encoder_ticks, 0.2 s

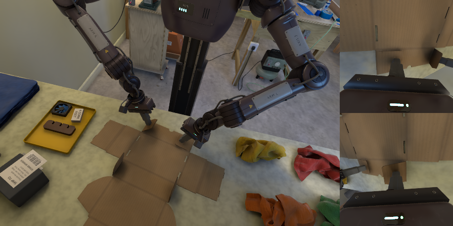R joints 68 43 -110 105 -37 -11 144, 369 -58 43, 2 42 -91, -3 -91 -42, 0. L joints 41 49 -76 99 -52 -12 120, 376 109 22, -2 -43 -90, -4 -90 43, 0. Torso joints 853. Base. Camera 897 148 741, -66 -15 -74, -34 93 12
2818,2537,794,3248,1629,1920,3684,0,2510,2608,1178,3172,1458,1907,3413,0,853,0,0,2048

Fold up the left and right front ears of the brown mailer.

2809,2492,784,3218,1644,1912,3696,0,2506,2604,1174,3161,1464,1906,3407,1,853,0,0,2048
